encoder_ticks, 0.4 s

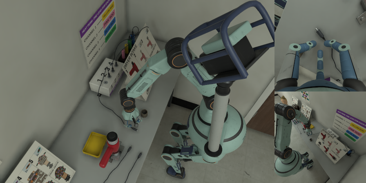R joints -28 23 115 -6 39 18, 341 204 46, -9 -2 -100, 96 26 -9, 26, tips 0 -21 146, 18 10 146, -18 10 146. Torso joints 200. Base. Camera 53 814 1276, 23 -54 -81, -92 -39 0
1725,2304,3352,1982,2493,2251,26,0,-21,146,18,10,146,-18,10,146,200,0,0,2048

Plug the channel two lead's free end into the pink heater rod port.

1735,2301,3359,2043,2506,2426,26,0,-21,146,19,10,146,-18,10,146,200,0,0,2048
